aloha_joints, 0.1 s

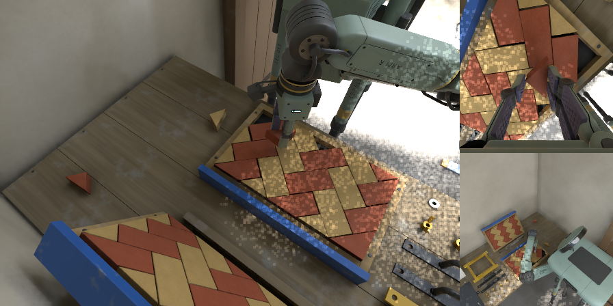R joints -88 106 51 130 51 106 0, 490 80 962, 1 -1 -100, -80 -60 0, 34. Torso joints 548. Base. Camera 851 210 1454, -43 -33 -84, -60 80 -1
[-1.540, 1.852, 0.896, 2.275, 0.897, 1.842, -0.009, 0.29, 0.548, 0.000, 0.000, 0.000]

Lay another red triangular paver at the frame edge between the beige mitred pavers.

[-1.756, 1.807, 0.841, 2.333, 0.862, 1.875, 0.481, 0.22, 0.547, 0.000, 0.000, 0.000]
